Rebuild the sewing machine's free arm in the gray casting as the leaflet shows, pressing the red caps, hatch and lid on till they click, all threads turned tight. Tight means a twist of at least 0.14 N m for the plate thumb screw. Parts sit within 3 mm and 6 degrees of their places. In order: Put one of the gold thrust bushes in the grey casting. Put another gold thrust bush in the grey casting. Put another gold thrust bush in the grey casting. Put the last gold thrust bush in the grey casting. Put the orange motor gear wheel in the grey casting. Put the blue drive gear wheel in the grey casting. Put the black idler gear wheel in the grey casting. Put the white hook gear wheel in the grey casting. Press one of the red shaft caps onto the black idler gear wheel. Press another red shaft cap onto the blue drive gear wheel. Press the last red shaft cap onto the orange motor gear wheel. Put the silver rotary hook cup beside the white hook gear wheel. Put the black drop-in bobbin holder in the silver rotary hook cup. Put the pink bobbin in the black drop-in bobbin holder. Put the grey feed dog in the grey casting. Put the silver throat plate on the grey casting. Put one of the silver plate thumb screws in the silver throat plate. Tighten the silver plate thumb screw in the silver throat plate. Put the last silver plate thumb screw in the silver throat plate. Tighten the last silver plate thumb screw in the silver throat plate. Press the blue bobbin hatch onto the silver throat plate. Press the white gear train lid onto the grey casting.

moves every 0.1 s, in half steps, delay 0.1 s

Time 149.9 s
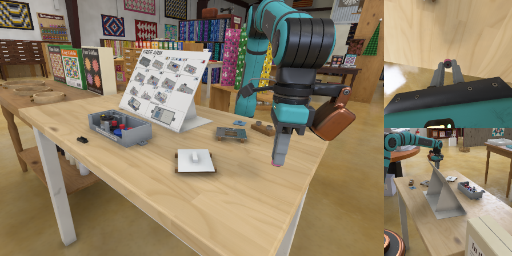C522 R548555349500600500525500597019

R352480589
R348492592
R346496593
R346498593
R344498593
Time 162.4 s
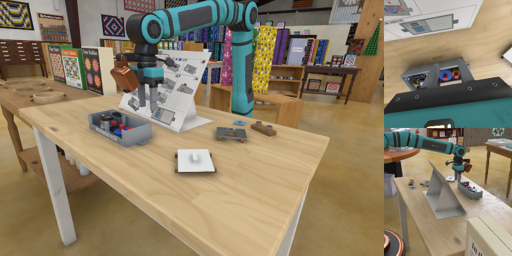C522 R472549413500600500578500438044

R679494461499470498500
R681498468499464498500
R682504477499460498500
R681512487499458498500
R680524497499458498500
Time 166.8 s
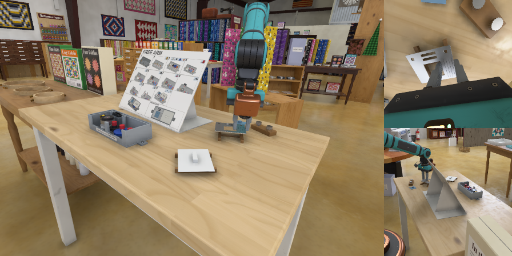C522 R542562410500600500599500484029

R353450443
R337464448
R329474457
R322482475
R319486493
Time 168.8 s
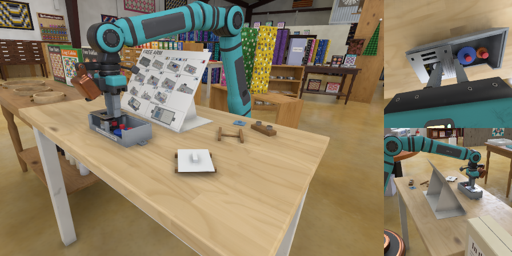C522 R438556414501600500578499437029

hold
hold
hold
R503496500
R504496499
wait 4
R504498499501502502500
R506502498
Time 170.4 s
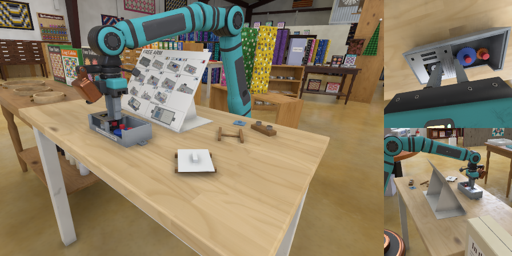C522 R438559413500600500577500436029

hold
hold
R501498502500500500510
R501498502500500500507
hold
hold
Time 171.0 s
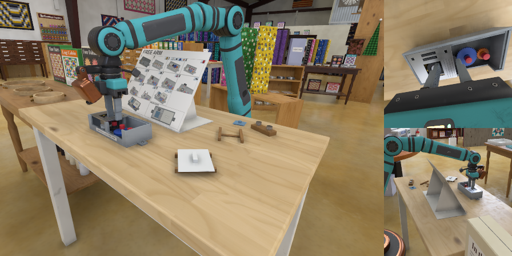C522 R438559413500600500577500436036

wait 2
R512480498
R527462496
R571452488
R614452481
R653464475
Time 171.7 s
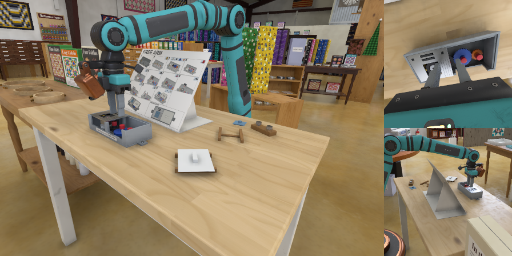C522 R443554412500600500577500436036

R673474471500500500497
R682486472
R685492476
R688496485499496498500
R688500495499488498500
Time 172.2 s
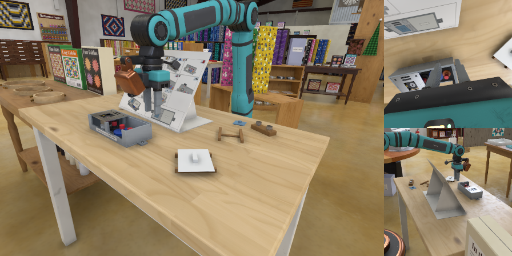C522 R475551407500600500577500436033

R690502507499476498500
R687506519499464498500
R685508533499454498500
R682510547499448498500
R679512558499442498500
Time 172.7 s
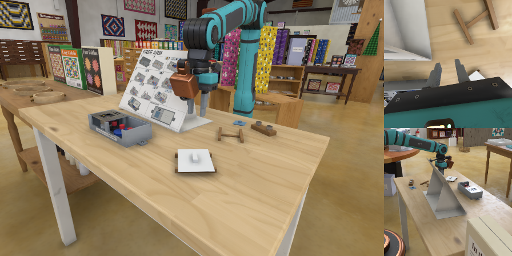C522 R509552409500600500588500452033

R676514568499440498500
R674516572499440498500
R672516576499442498500
R670516573500446498500
R664514572500450498500
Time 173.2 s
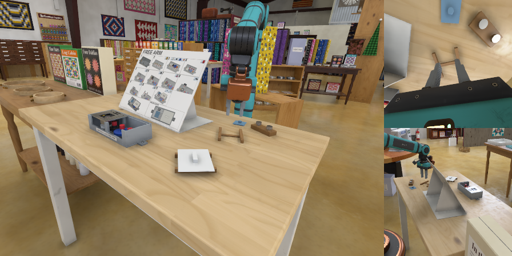C522 R542555421499600500599500487033

R638512561500460498500
R608508549500472498500
R567504530500484498500
hold
R515498507
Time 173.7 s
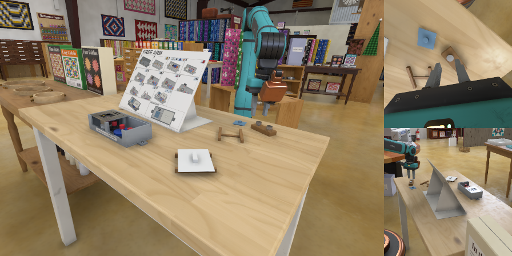C522 R564557431500600500600500509033

hold
hold
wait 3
R498498502
R498500502
hold
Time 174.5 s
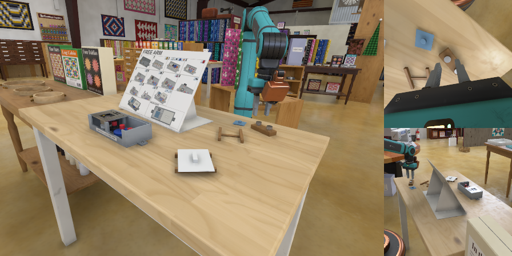C522 R565557431500600500600500510033

hold
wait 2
R500510504
R500524504
R500538504
R500544502
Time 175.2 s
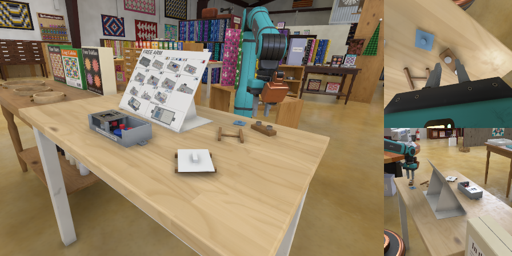C522 R565558431500600500600500510033

R502538502
R502528502
hold
R500506502
hold
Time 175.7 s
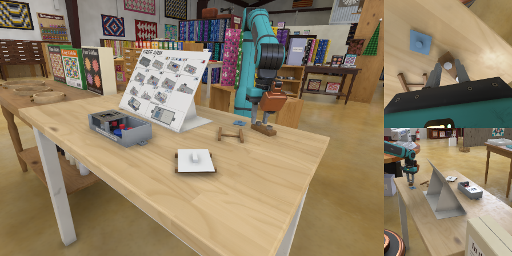C522 R565565432500600500600500510033

hold
R500498502500500500467
hold
hold
hold
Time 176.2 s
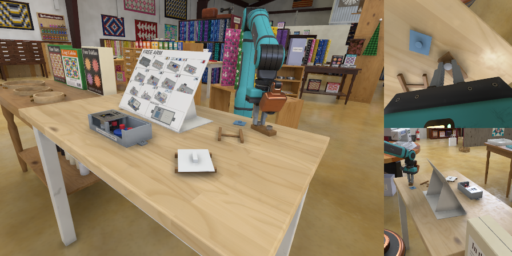C522 R565566432500600500600500510018

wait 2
R500478502
R494454499
R471420491
R439396482
R406386471
R381388465
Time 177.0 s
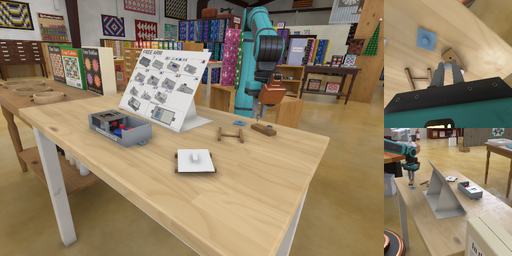C522 R562557430501600499600500510018

R365394461
R355402458
R347412461
R341424465502498502500
R332440472500492502500
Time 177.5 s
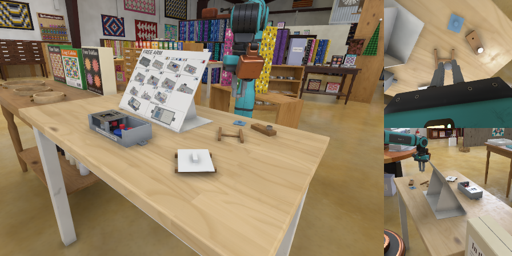C522 R538537423501600500600499509018

R327456481500482502500
R322478494500462502500
R320496504500438502500
R321518514500416502500
R323534524500400502500
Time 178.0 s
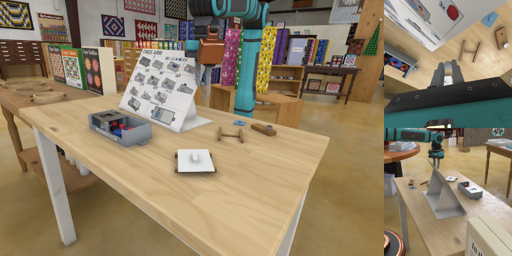C522 R507530419501600500597499524018

R327548530499388502500
R328556534501380503500
R331558535500376503500
R330558534500374503500
R330558534500376503500
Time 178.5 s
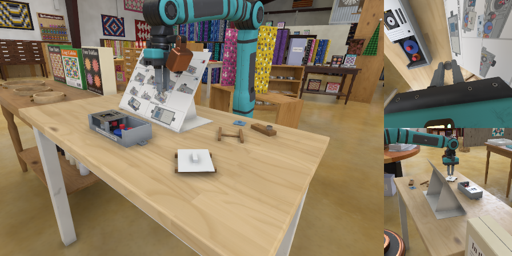C522 R474537424501600500559500581018

R331558533499380503500
R332554532501390502500
R338550528500402502500
R364542523500424502500
R395532517500446502500
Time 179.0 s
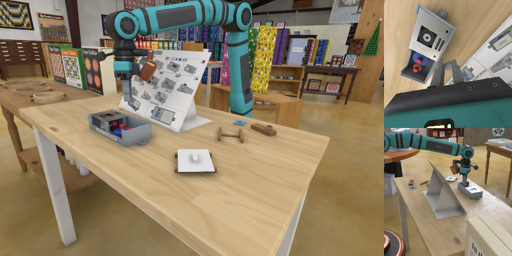C522 R440549430501600500482501598018

R436520512500468502500
R467510507
hold
hold
hold
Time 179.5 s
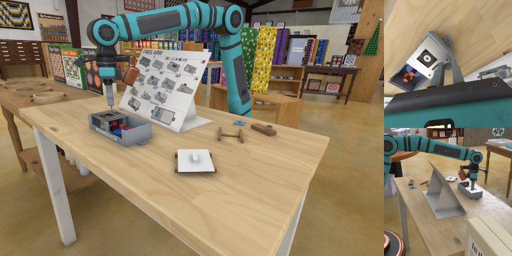C522 R429552432501600500464501593018

hold
R503498499
hold
R505498498
hold
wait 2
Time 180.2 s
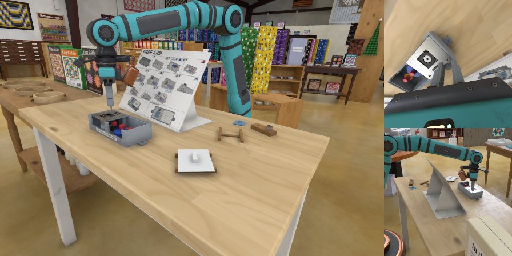C522 R429553431501600500464501593018

hold
R503500499
R503506497
R503516497
R503522499
R502518501
hold
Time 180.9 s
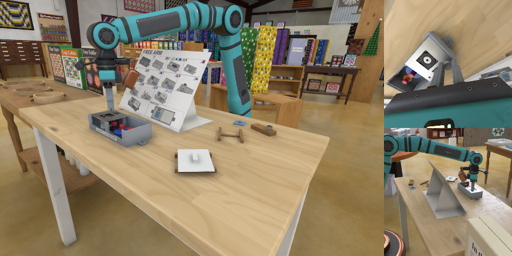C522 R429555431501600500464501593018

hold
hold
R503500499500544500500
R503500499500588500500
R503500499500628500500
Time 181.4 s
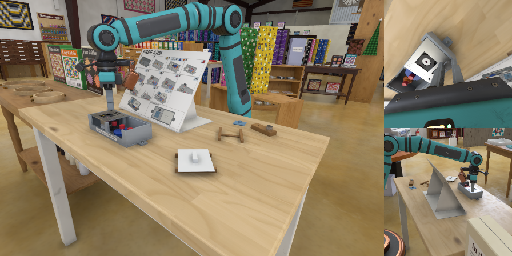C522 R429556431501600500478500598018

R504500499500646500500
R504500498500654500500
R504500499500656500500
R504500499500656500500
R503500498500656500500
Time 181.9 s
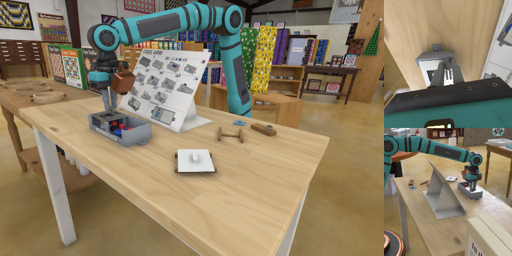C522 R429556431500600500560500580018

R504500499500656500500
R503500500500656500500
R503500499500656500500
R502500498500658500500
R502500498500658500500
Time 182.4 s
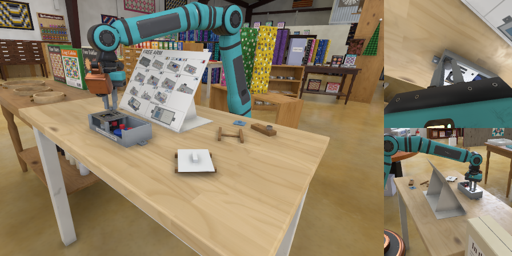C522 R429556431500600500600500492018

R504500497500658500500
R504500499500656500500
R503500498500656500500
R501500499500656500500
R503500499500656500500
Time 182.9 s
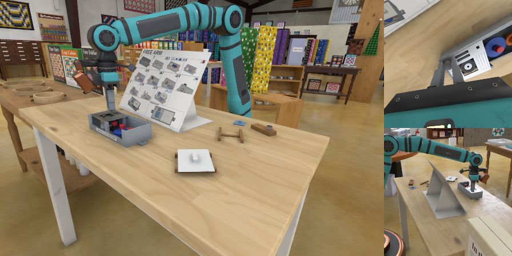C522 R429556431501600500547500412018

R503500499500656500500
R502500498500656500500
R502500498500656500500
R502500500500658500500
R502500499500658500500
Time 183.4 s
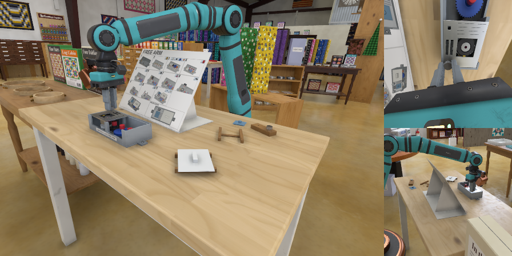C522 R429556431501600500450500413018

R502500499500658500500
R503500500500656500500
R503500499500656500500
R503500499500656500500
R502500500500656498500
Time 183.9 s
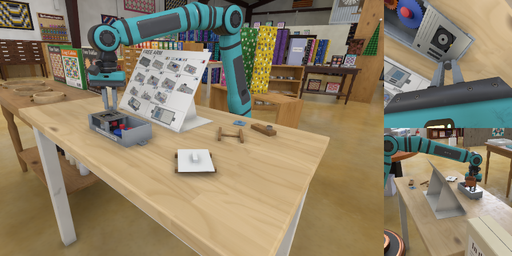C522 R429556431500600500400500496018

R504500500500636498500
R504500499499594498500
R502500499500552500510
R503500501500522500508
hold
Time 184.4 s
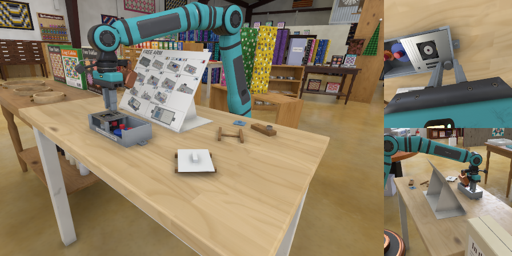C522 R429557431500600500421500562028

hold
R503496500
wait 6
R503496503
hold
hold
